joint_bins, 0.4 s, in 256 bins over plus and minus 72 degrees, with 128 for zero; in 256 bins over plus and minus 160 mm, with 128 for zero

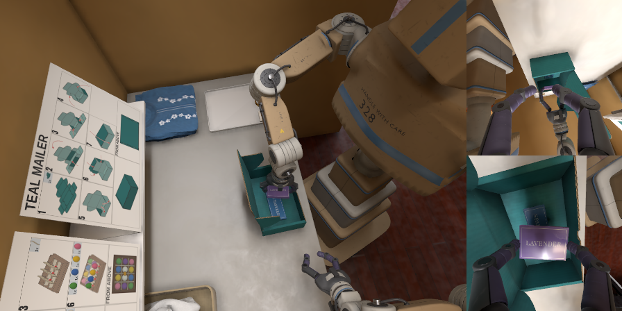R joints 91 2 -112 83 -68 3 27, 379 -86 909, -1 0 -100, -82 57 0, 76, tips 0 -48 146, 0 45 147. L joints 75 37 -82 69 -68 32 -81, 431 169 978, -13 -70 -70, 92 -34 17, 26, tips 0 21 146, 0 -21 147. Torso joints 585. Base. Camera 643 197 1942, -17 -43 -89, -85 52 -9

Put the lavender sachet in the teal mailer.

114 120 119 103 138 128 114 122 128 130 128 128 125 127 128 128 128 128 128 128 128 52 128 128 128 128 128 128 128 128 128 128
